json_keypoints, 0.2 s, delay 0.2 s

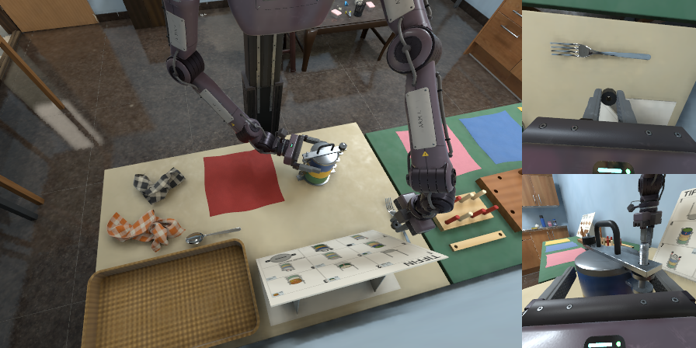R 330 104 120, 52 85 1, 85 -52 0, 110. L 613 269 84, 0 0 -100, 100 0 0, 23. Base. Camera 762 -223 844, -49 13 -86, 24 97 1
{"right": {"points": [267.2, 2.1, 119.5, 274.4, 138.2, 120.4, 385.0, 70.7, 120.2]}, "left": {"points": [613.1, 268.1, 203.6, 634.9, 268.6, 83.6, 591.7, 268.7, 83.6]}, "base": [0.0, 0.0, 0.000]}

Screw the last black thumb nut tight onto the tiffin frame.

{"right": {"points": [268.0, 2.4, 119.8, 275.3, 138.6, 120.3, 385.8, 71.1, 120.1]}, "left": {"points": [613.3, 268.6, 224.1, 623.6, 269.1, 104.1, 603.6, 269.1, 104.1]}}
